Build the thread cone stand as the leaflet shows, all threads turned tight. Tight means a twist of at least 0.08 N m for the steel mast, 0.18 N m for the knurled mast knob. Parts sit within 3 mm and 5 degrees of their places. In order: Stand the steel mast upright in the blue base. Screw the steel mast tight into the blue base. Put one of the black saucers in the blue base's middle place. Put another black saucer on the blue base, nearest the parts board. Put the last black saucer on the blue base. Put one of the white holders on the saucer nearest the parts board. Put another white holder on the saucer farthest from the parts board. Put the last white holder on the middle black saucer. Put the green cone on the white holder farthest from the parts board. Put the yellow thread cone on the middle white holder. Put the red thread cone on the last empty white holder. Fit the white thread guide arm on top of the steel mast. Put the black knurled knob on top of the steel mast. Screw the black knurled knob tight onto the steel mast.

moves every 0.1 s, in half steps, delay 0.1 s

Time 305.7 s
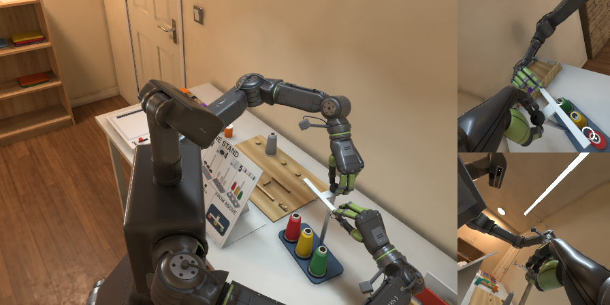C538 R586689426453534581484406530004t516535625i525554626m506554626r490543556l478542551e560683335 L588683448500600499470501596031t514477624i524430626m506433626r490457556l478458551e528648522

Lm500498499r500501504l501502505
Lm500501500r500503504l500500503
Lr500502504l500500503
Ll500500502
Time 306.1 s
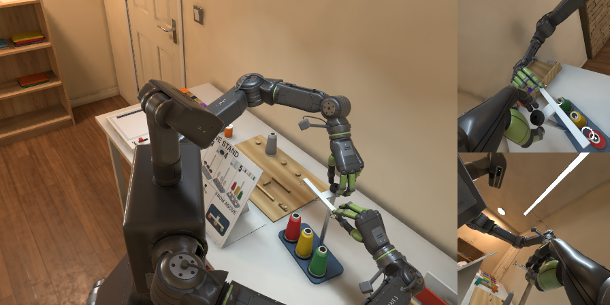C538 R586689426453534581484406530004t516535625i525554626m506554626r490543556l478542551e560683335 L588683448500600500470500595038t515479624i524427626m506426625r490460561l478460556e528648522

hold
Lr500499501
L498498499500490500500r500499501l501500501
L498498499502462501500r500499501e485482509
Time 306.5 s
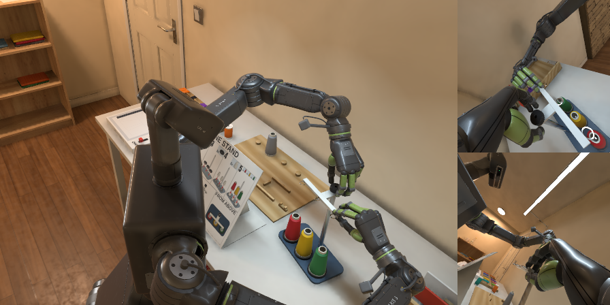C538 R586689426453534581484406530004t516535625i525554626m506554626r490543556l478542551e560683335 L588683448500600500469500595037t515479624i524427626m506427626r490460565l478460558e528648522

L499498502502436501500e471460513
L497498500500422500500r500500501l500501501
L497498500500416500500e477446497
L498498499500418500500
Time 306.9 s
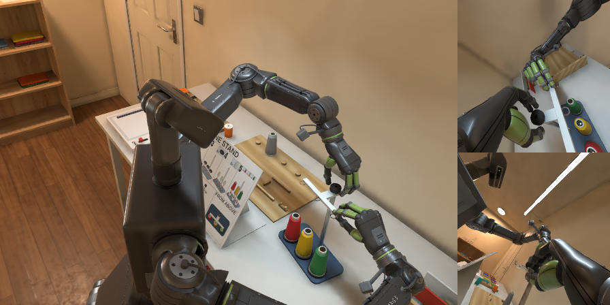C538 R586689426453534581484406530004t516535625i525554626m506554626r490543556l478542551e560683335 L588683449500600501434499576037t515479624i524427626m506427626r490460566l479460559e523641524

L500498497500422500500i500502500m500502500
L500498500498444499500t500496501i500506500m500505500
L500496500498474499500m500506500
Lt500495500i500506500m500506500
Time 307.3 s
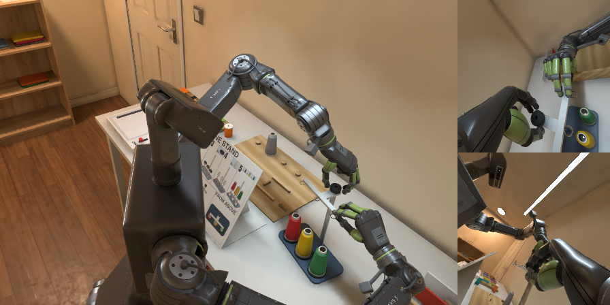C538 R586689426453534581484406530004t516535625i525554626m506554626r490543556l478542551e560683335 L588683449500600500405500530032t515477625i524431626m506430626r490460566l479461560e522631521

Lt500494500i500506500m500506500
Lt500499500i500506500m500506500
Li499502500m500506500
Li499501499m500506499
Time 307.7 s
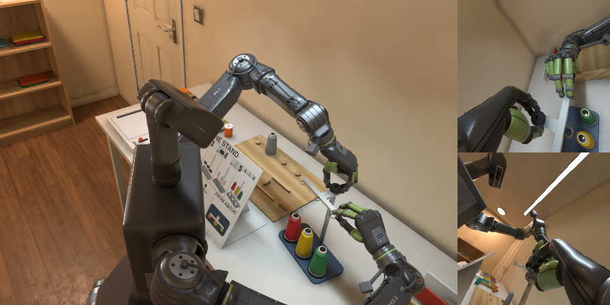C538 R586689426453534581484406530004t516535625i525554626m506554626r490543556l478542551e560683335 L588683449500600500404500529024t515475625i525436626m506437626r490460566l479461560e522631521

Lt500494499i499504499m500501499
Lt501486497i499508498m500503498r500499498l500500498
Lt501481495i499510498m500506497r500500497l501500497
L497498500500512500500r500500497
L498498499500530500500i499510497m500507497r500500497l501499497e498512509
L497500497500550500500t502482495i498511496r500500497
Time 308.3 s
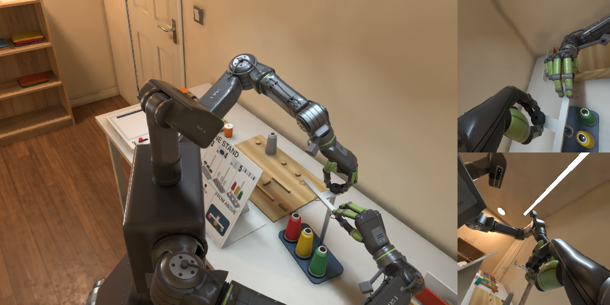C538 R586689426453534581484406530004t516535625i525554626m506554626r490543556l478542551e560683335 L588683449500600500405500532021t515474625i524437626m506439625r490460564l479461557e522632521

L496500499500566500500t501480494i498512496m499508496r500500497l500500498
L496498499500566500500t501478494i498513496m499509496r500500497l500500498
L496498499500556500500l500500498
L494498498500542500500r500499497l500499498
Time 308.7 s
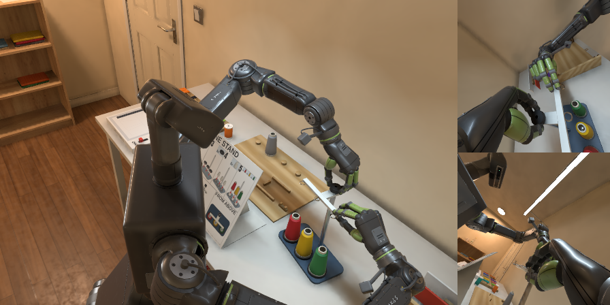C538 R586689426453534581484406530004t516535625i525555626m506554626r490543556l478542551e560683335 L588683449500600500423500564020t516473625i524436626m506440625r490460560l479461555e522638524

L494498498500530500500l500499498
L496498499500522500500e509506495
L496498499500520500500t500479493r499499499l500499499
L493498499500520500500
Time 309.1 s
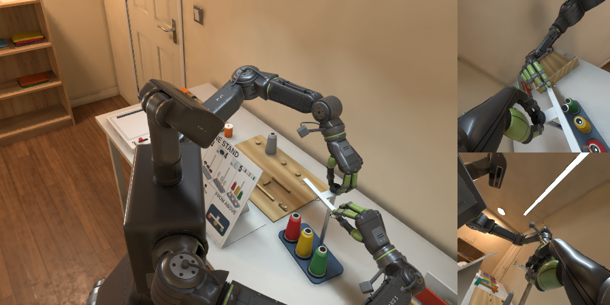C538 R586689426453534581484406530004t516535625i525555626m506554626r490543556l478542551e560683335 L588683448500600500446500584020t516473625i524436626m506439625r490459557l478459552e524642524

L493498499500520500500
L494498501502518501500r500499499
L494498501502518501500
L493498499500520500500
